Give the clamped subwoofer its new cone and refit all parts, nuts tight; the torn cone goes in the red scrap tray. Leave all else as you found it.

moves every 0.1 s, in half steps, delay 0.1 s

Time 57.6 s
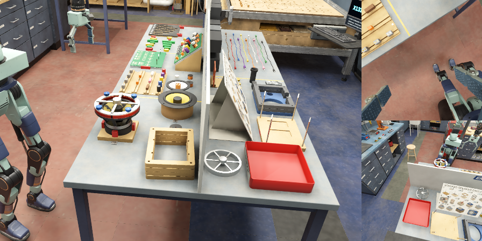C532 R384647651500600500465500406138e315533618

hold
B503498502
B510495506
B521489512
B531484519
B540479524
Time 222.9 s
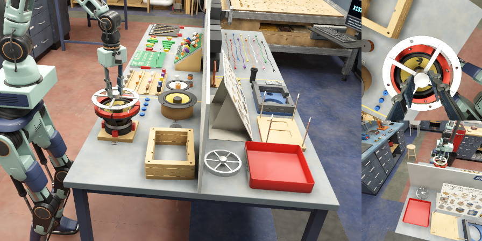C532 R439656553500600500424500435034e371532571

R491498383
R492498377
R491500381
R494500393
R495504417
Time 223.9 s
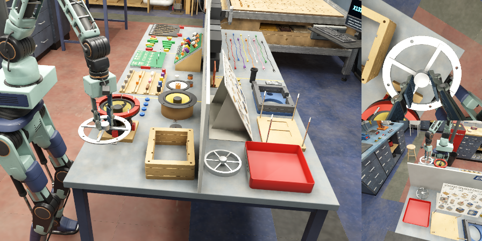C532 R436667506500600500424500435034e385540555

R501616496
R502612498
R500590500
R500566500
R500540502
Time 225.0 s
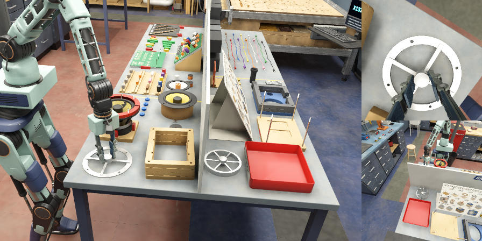C532 R436701506500600500424500435034e403557543

R500500500500500500509
hold
hold
R500490500
R500474500
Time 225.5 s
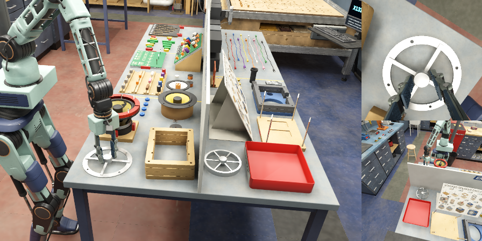C532 R436701506500600500424500435043e403557543

R498448502
R499418504
R496394511
R492380520
R487384535
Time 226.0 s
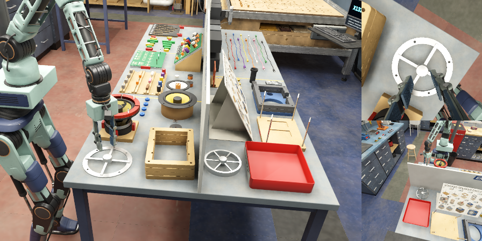C532 R436683507501600500424500435043e394547550

R481394555
R472424580
R464462602
R463488612
R466500608
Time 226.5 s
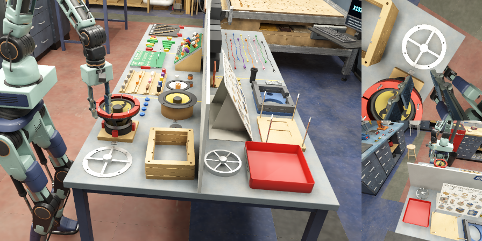C532 R431660521501600499424500435043e373533563

R471504586502498502500
R480506559
R489506535
hold
R498500502
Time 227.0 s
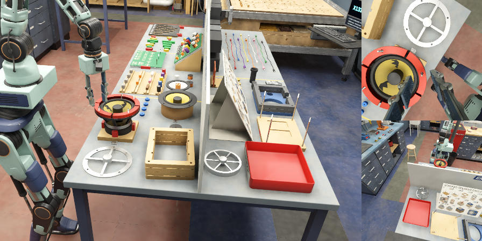C532 R423660544501600499424500435043e362530568

R500500500
hold
R502506500500500500491
R503516497
R503526497
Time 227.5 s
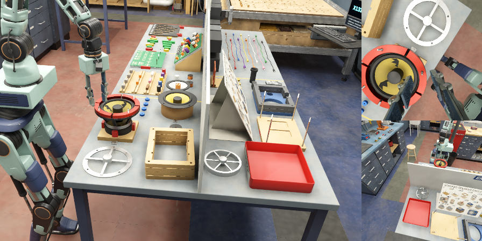C532 R423661545500600500424500435040e363530568

R502532498
R500532498
R500530500
R500520500
R500508500
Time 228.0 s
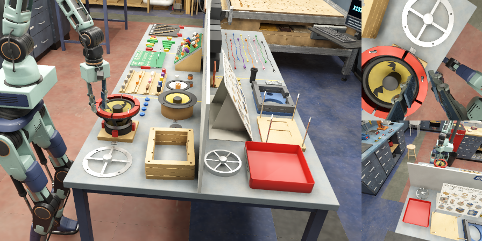C532 R423669544500600500424500435034e370532568

hold
hold
R500500500500502500481
hold
hold
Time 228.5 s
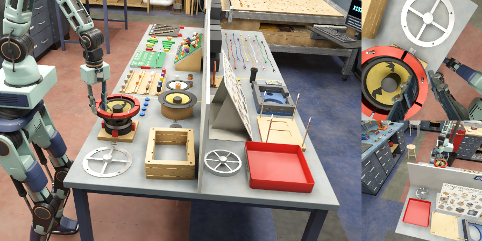C532 R423670544500600500424500435030e371532568

hold
hold
hold
R500490500500498500492
R500472500
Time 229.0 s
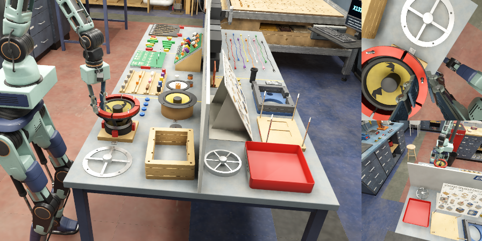C532 R423670544500600500424500435021e371532568

R500452500500500500500
R498438500
R501444514500498500500
R506464536500492500500
R512484565500486502500
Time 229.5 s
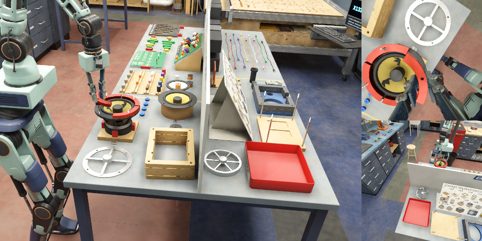C532 R424657546501600500425500434021e360529568

R516494595500482502500
R518498615500478500500
R518498623500476500500
R518500625502476500500
R521500626502476500500
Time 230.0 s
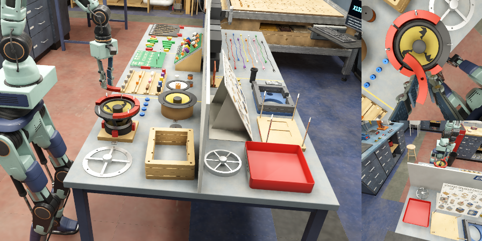C532 R428655575500600499439499421021e359529572

R520500624502476500500
R521498626502476500500
R521504626502476500500e534514546
R520512624502476500500
R519532619502476500500
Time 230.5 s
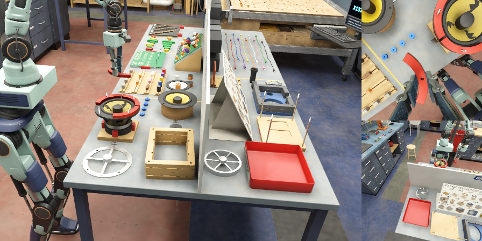C532 R434656609500600499459499409021e367532582

R518558603502476500500
R515586581502476500500
R511606561502474500500
R508618539502476498500
R506620519502478498500
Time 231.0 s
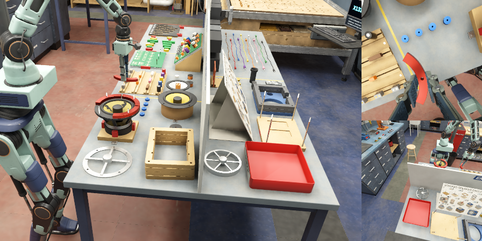C532 R437674632499600499479498402021e384543598

R504606507502482500500
R504582499502490500500
R502558498502496498500
R500536498
R500518498
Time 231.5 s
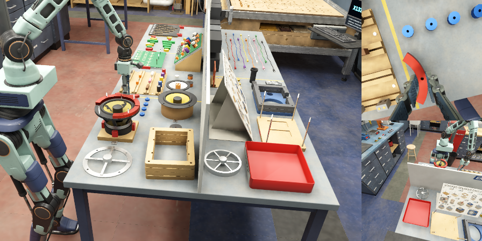C532 R438701635500600500492500400021e397556606

hold
hold
R502500500500500500513
hold
hold
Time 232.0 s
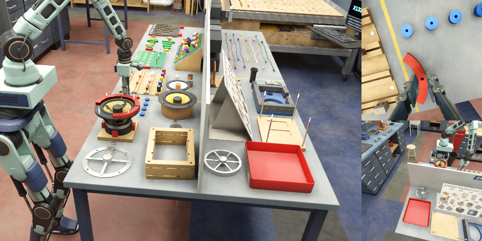C532 R438702634500600500492500400022e398558607

hold
R500498500
R500484500
R500466500500498500500
R500440498500492500500
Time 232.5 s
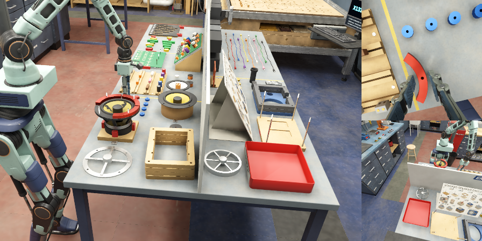C532 R438700634500600500492500400034e397557607

R498416492500484500500
R500396482500480500500
R502388471498478502500
R508390451498476502500
R512404432498476500500
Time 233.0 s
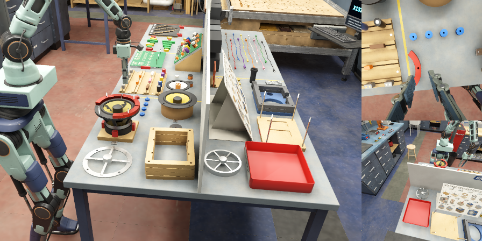C532 R439674630500600500509500400034e387544596

R513428409500478500500
R515454390500478502500
R519478379498476502500
R521494377498476500500
R521500379498476500500
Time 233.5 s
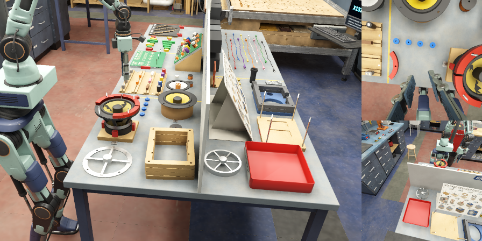C532 R443660602500600500531500405034e377535580

R521500377498476500500
R521500377498478500500
R520500375498478498500
R520500375498476498500
R519500379498476500500
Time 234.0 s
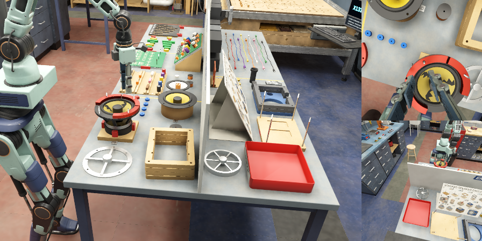C532 R449660568500600500551500414034e378535569

R517500390498478500500
R516502404498482498500
R510504432498488498500
R507506458498492500500
R504504481
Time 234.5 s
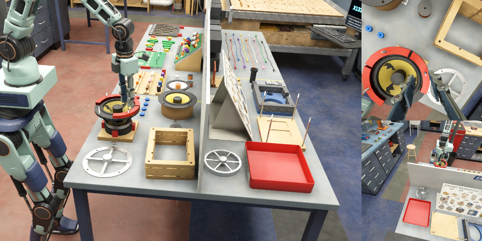C532 R452660543500600500564500423034e382537559

hold
hold
hold
R503510503
R503522503
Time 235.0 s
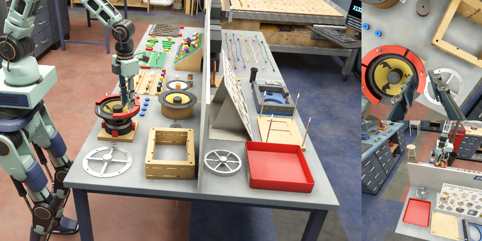C532 R453661542500600499565500424034e383538558

R503532503
R502534502
R500532500
R500526500
R500516500
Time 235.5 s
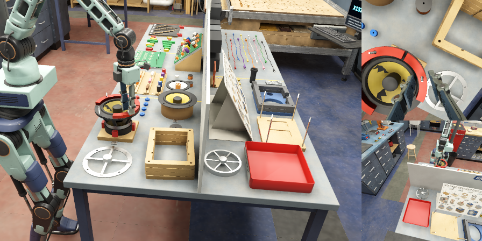C532 R453669542500600499565500424034e387540557

hold
hold
hold
R500500500500500500481
hold
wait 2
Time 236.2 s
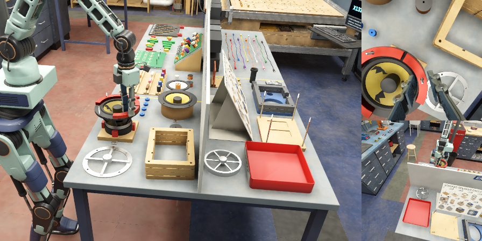C532 R453670542500600499565500424025e388541557

hold
hold
R500490500500500500492
R500472500
R500452500
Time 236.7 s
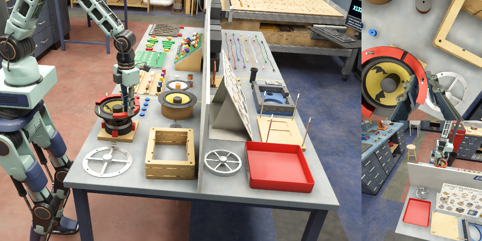C532 R453670542500600499565500424021e388541557

R498438500
R497444513502502500500
R492464539502508500500
R486484570500514500500
R481494600498520500500
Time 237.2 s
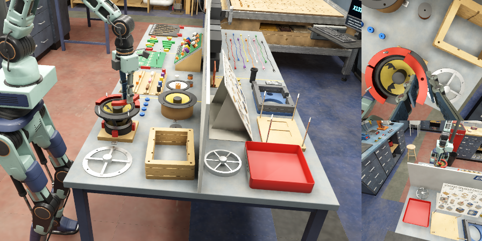C532 R452657546500600500563500422021e380536560

R476498618500524502500
R474500628502526502500
R474500628502528502500
R473500631502528502500
R472500629502526500500
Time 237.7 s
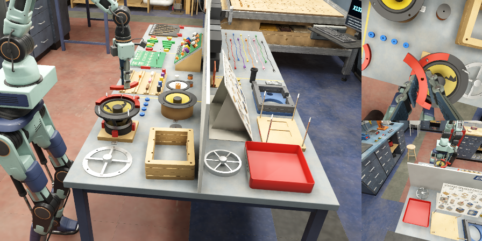C532 R446656578500600499544499410021e375533571

R473504631502528500500
R475522622502528502500
R477550613502528502500
R483580592502528500500
R488606566502528500500
